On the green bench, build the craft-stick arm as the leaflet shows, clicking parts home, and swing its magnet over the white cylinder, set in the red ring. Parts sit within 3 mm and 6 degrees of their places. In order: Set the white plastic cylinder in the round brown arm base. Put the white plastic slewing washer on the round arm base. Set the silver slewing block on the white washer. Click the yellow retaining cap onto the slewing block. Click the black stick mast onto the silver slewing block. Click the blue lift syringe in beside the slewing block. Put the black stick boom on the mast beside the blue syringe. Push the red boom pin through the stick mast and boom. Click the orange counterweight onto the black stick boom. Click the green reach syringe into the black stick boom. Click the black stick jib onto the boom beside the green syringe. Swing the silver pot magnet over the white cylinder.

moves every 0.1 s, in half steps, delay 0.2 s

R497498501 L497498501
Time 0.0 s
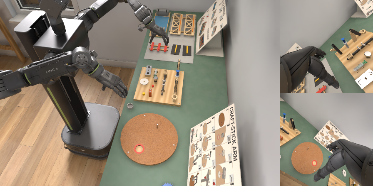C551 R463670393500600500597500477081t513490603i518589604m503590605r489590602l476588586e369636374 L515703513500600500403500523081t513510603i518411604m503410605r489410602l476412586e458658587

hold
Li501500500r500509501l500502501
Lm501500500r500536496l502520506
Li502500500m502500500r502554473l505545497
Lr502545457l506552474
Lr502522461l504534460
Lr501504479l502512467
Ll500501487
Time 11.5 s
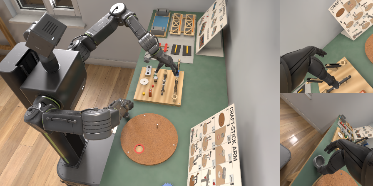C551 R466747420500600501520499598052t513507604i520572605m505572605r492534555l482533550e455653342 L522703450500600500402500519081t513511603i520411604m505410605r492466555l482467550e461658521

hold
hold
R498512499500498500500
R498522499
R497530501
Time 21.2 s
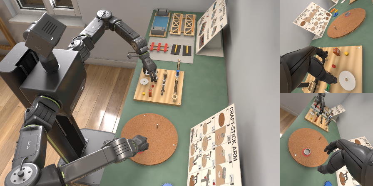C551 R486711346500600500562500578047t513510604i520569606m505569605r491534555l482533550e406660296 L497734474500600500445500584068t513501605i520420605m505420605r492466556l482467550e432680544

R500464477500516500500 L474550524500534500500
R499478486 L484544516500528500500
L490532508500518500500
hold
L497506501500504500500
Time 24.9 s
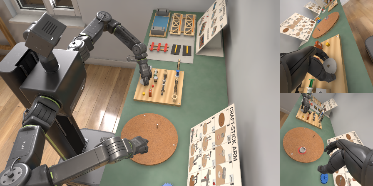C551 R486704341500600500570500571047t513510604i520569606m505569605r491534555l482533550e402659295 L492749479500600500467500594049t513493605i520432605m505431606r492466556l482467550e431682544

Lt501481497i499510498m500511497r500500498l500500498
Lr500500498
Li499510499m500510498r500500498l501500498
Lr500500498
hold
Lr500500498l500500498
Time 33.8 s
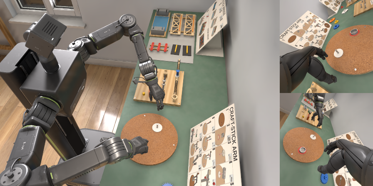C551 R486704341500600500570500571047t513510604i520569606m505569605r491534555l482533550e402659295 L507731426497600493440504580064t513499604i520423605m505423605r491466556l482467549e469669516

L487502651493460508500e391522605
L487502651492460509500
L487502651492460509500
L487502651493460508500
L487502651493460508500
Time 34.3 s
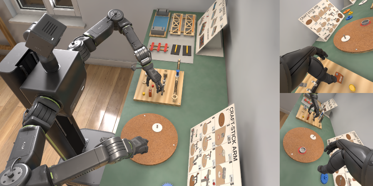C551 R486704341500600500570500571047t513510604i520569606m505569605r491534555l482533550e402659295 L505731454495599486421505561064t513499604i520423605m505423605r491466556l482467549e448674536

L487502651493460508500
L487502651493460508500
L487502651493460508500
L486506648493462508500
L487512643494462506500
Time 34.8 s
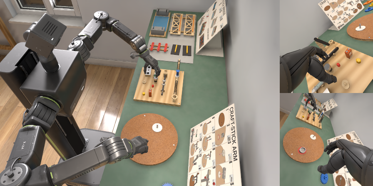C551 R486704341500600500570500571047t513510604i520569606m505569605r491534555l482533550e402659295 L503731482495598479408504538064t513499604i520423605m505423605r491466556l482467549e424683546

L489524628496466507500e426526507
L489538608497472505500e445522502
L492550579497478505500e468518499
L495558551
L495550527
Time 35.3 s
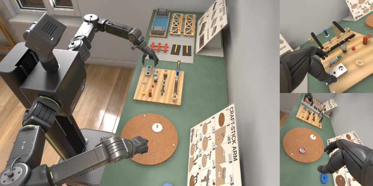C551 R486704341500600500570500571047t513510604i520569606m505569605r491534555l482533550e402659295 L501736506496597475402501518064t513499604i520423605m505423605r491466556l482467549e410688548

hold
hold
hold
hold
hold
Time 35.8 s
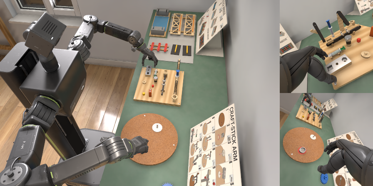C551 R486704341500600500570500571047t513510604i520569606m505569605r491534555l482533550e402658295 L500743509496597474401500515064t513499604i520423605m505423605r491466556l482467549e409688548

L500500500
Lt500497500i500503500m500503500
L500504500t500495500i500505500m500505500
L498508499t500495500i500505500
L498512499t500495500i500505500m500505500
L498514499i500501500m500501500
L498514499501498498500t500491500i500504500m500504499r500500499
L500514500t500499500i500501500m500501500r501500500
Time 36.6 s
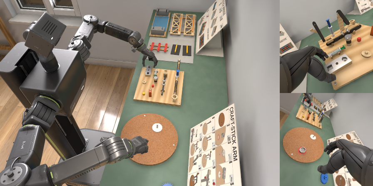C551 R486704341500600500570500571047t513510604i520569606m505569605r491534555l482533550e402658295 L501744509496597474401500515052t513493604i520429605m505429605r491466556l482467549e410688548

L498518499t500493500i500505500m500505500r500500499
L498522499t500502500i499500500m500500501r500500501
L498518499i500499500m500499500
Li500498500
hold
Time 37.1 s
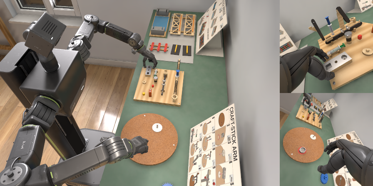C551 R486704341500600500570500571047t513510604i520569606m505569605r491534555l482533550e402658295 L501748509497597475401501514044t513488605i520432605m505432605r492466555l482467549e411687548

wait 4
L498498499
hold
hold
Lt500495500i500505500m500505500
hold
Lt500495500i500505500m500505500
Lt500496500i500505500m500505500
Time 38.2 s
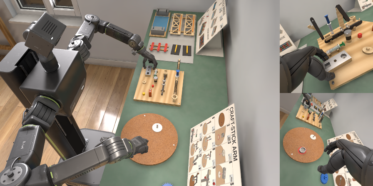C551 R486704341500600500570500571047t513510604i520569606m505569605r491534555l482533550e402658295 L501749509497597475401501514042t513488605i520434605m505433605r492466556l482467550e411687548

Lt500496500i500505500m500505500
Lt500496500i500505500m500505500
Lt500496500i500505500m500505500
Lt500500499i500501500m501500500
Lt500492499i500503499m500503499r500500499
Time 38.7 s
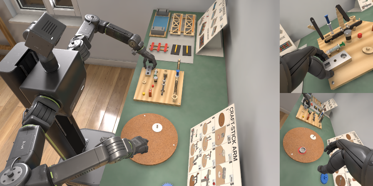C551 R486704341500600500570500571047t513510604i520569606m505569605r491534555l482533550e402658295 L501749509497597475401501514032t513484605i520440606m505439605r492466556l482467550e411687548

Lt501484496i499507498m500506497r500500497l500500498
Lt502479495i499509498m499509497
L498498499t502481495i499509498
Lt502481495i499510498m500510497r500500498l501500498
Lr500500498
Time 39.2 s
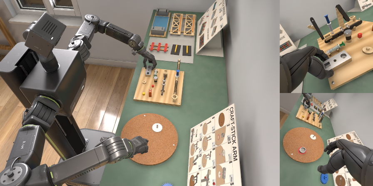C551 R486704341500600500570500571047t513510604i520569606m505569605r491534555l482533550e402658295 L501749509497597475401501514029t513482604i520440605m505440605r492466553l482467548e411687548

Lr500500498l501500498
Lr500500498l500500498
hold
Lr500500498l500500498
hold
L498494499r500499498l500499499
L498484499
L497468498
L498448496
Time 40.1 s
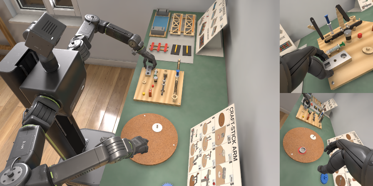C551 R486704341500600500570500571047t513510604i520569606m505569605r491534555l482533550e402658295 L501749509497597475401501514029t513482604i520441605m506440605r492466549l482466544e411687548

L500428481r499499499l500499499
L503410460500502500500
L506412427
L509430396500504500500
L511456372500504500500
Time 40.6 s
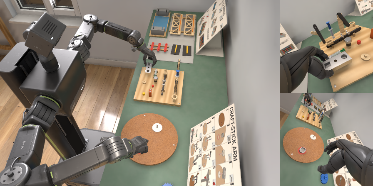C551 R486704342500600500570500571047t513510604i520569606m505569605r491534555l482533550e402658295 L501737506497597475401501514029t513482604i520441605m506440605r491465548l482465543e411687548

L511480357500504500500
L511494353499504502500
L510502350497506501500
L510504350498506499500
L510506350498506499500e630460443
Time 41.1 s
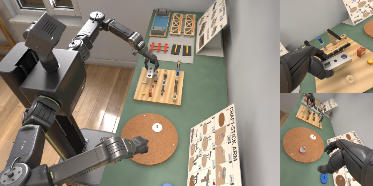C551 R486704341500600500570500571047t513510604i520569606m505569605r491534555l482533550e402658295 L504731481496597476401500517029t513482604i520441605m506440605r491465547l482465543e428680545

L510506350
L510506350498504499500
L510504350498504499500
L511504348498506499500
L510504350e613482386
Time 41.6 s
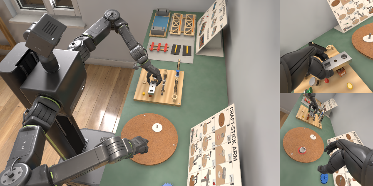C551 R486704341500600500570500571047t513510604i520569606m505569605r491534555l482533550e402659295 L507732452495597476402500520029t513482604i520441605m506440605r491465547l482465543e454674532

L511504348498504499500e603488378
L513504354498504499500e590490372
L511508360498504499500
L510508373
L508512389498504499500
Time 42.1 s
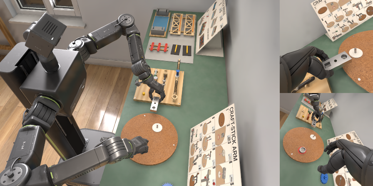C551 R486704341500600500570500571047t513510604i520569606m505569605r491534555l482533550e402659295 L509734424494597476403500523029t513482604i520441605m506440605r491465547l482465543e473671509

L507518411t503481495i499510497m499509497r500499499
L506526436
L503528460e516518454
hold
hold
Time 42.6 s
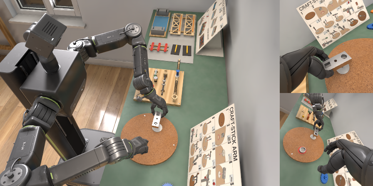C551 R486704341500600500570500571047t513510604i520569606m505569605r491534555l482533550e402659295 L511737404494597475403500525029t513482604i520441605m505441605r491464547l482465543e481674493

hold
hold
hold
hold
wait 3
L499498506
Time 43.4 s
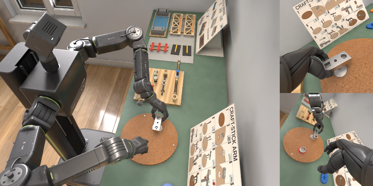C551 R486704341500600500570500571047t513510604i520569606m505569605r491534555l482533550e402658295 L511739403494597475403500525029t514482604i520441605m505441605r491464547l482465543e481675492

hold
hold
hold
Lt501480495m500508498
hold
hold
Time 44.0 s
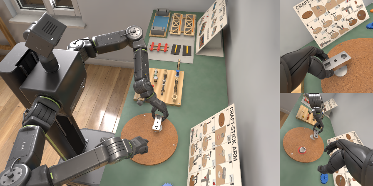C551 R486704341500600500570500571047t513510604i520569606m505569605r491534555l482533550e402658295 L511739403494597475403500525029t514482604i520441605m505441605r491464547l482465543e481675492

L498498503495502501500
L497498505486502503500
L497502505482504503500
L497506505485502502500
L497510505
